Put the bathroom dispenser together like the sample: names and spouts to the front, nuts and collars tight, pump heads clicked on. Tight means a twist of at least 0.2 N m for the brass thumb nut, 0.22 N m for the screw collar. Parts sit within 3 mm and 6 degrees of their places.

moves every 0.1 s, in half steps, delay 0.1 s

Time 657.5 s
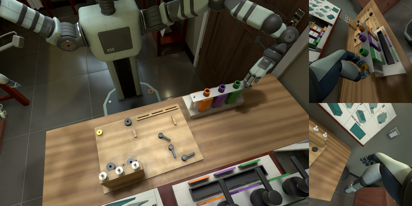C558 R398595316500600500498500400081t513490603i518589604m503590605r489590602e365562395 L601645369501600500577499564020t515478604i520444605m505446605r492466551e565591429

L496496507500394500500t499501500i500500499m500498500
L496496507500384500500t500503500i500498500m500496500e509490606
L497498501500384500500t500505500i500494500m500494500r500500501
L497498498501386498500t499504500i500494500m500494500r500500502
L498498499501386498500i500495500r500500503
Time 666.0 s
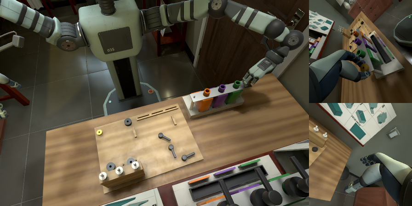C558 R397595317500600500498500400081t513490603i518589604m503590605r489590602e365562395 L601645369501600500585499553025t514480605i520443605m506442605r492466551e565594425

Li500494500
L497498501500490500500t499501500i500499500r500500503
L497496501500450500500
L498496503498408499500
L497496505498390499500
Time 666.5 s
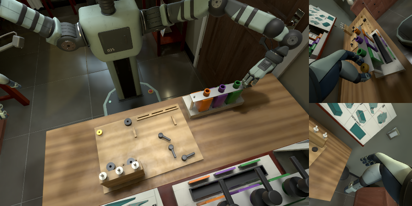C558 R398595316500600500498500400081t513490603i518589604m503590605r489590602e365561395 L601646368501600500570499571035t513485605i520437605m506437605r492466555e565588436

L495498504500386500500e510494605
L497498501500386500500
L498498499501386498500
L498498499501384498500
L497498501499386497500t500497500i500501500m500502500
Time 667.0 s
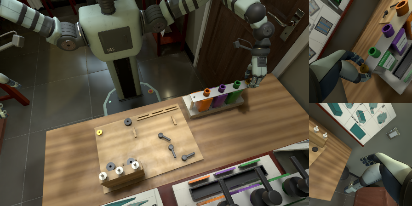C558 R398595317500600500498500400081t513490603i518589604m503590605r489590602e365561395 L601646369500600501475499597035t513485605i520437605m506437605r492466555e567587454

L497496501499386497500t500494500i500505500m500505500
L499496502501384498500i500508500
L500498500500384500500t499495500i500504501m500505500
L499498497498406499500t499495500i500504500m500505500
L498498499498486499500t500497500i500502500m500503500
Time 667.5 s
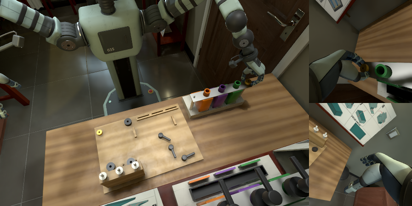C558 R397595316500600500498500400081t513490603i518589604m503590605r489590602e365561395 L601645369500600501404499529023t513479605i520443606m506443605r492466555e558577434

L498498503500566500500t501496499m500502499
L500498507499608502500t502491497i499503499m499504498r500500498
L501498506497616501500t501490497i499504499m499505498
L500500500498616499500t499491497r500500497
L501498498500616500500t497492498i500504499
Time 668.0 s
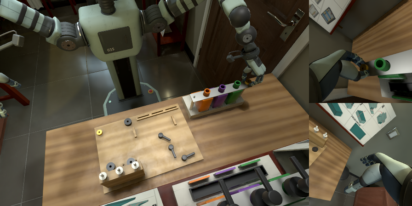C558 R397595317500600500498500400081t513490603i518589604m503590605r489590602e364561395 L600645369500600501434499575018t515475604i519445605m505444605r492466554e564583451

L500498500500614500500r500500498
L502498501498614499500r500500498
L502498501498616499500r500500498
L503498499500616500500t498493498i500502499m500502499
L501498498500616500500t499498500i500501500m500501500r500500501
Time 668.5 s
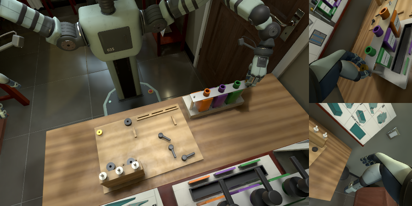C558 R397595317500600500498500400081t513490603i518589604m503590605r489590602e365561395 L601645369502600500540499592018t515476604i520446605m505445605r492466551e566587441

L501498498500596500500t499501500i499500500m500499500
L500498500500516500500i499500500
L497498501500434500500t498501500i499500500m500499500
L494496506500392500500i500500499m500498500
L494496506500384500500t500502500i500498500m500496500e510494602
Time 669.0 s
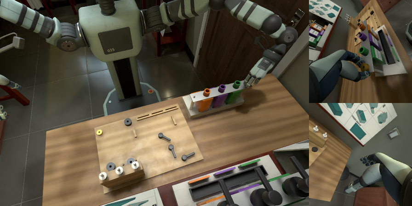C558 R398595316500600500498500400081t513490603i518589604m503590605r489590602e364561395 L601646368501600500555499584023t514479605i520444605m505444605r492466552e566586442

L497496501500384500500t500505500i500493500m500494500r500500501
L499498497500386500500m500495500r500500502
L499498497501386498500t499504500r500500503
L499498502501386498500t499496500i500503500m500502500r500500503
L499494502499384497500t499493500i500505500m500504500
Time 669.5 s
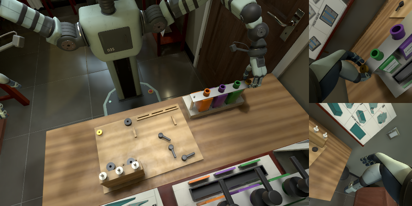C558 R398595316500600500498500400081t513490603i518589604m503590605r489590602e365561395 L601646369500600501456499590033t513484605i520438605m505438605r492466554e566585453

L499496502499384497500
L498498499498386499500t500494499i500504500m501504500
L498500496498406499500t500496499i500504500m501504500
L498498499498484499500t500501500i500504500m500504500
L499498502499566502500t501498500i501500500m499500500e532526571
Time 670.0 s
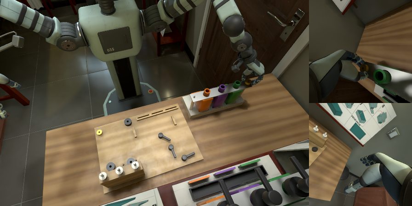C558 R397595316500600500498500400081t513490603i518589604m503590605r489590602e365561395 L600645368501600501402500521021t511477604i520444605m506443605r492466556e558576435

L500498507499608502500t502493498i500501499m500502499r500500499
L501500506499614502500t501489497i500502499m500503498r500500497
L500498500500616500500i499503499m500504498
L499498497500616500500i499504499
L501498498498616499500t498491498r500500498
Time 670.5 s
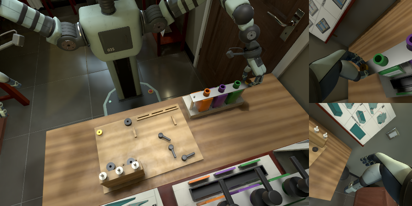C558 R398595317500600500498500400081t513490603i518589604m503590605r489590602e365562395 L600646369501600501459499591018t514476604i520445605m505444604r492466553e566587454

L502498501497616501500r500500498
L502496501499614502500m500502500r500500498
L503496499500616500500t498493498i500501500m500501500
L501498498500616500500t499498500i500501500m500501500r500500501
L501498498500606500500t499501500i500501500m500500499
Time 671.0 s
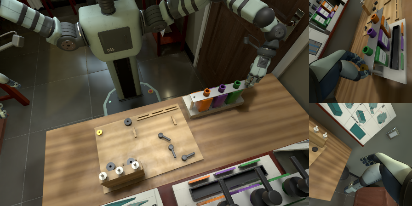C558 R397595317500600500498500400081t513490603i518589604m503590605r489590602e365562395 L601645369501600500558499582019t515476604i520445605m505445604r492466551e565589434

L498498499500566500500t499501500i500500499
L497498501500526500500t498501500m500499500
Li499499499m500498500
Lt500503499i499497500m500496500
Lt500506500i500494501m500494501r500500501
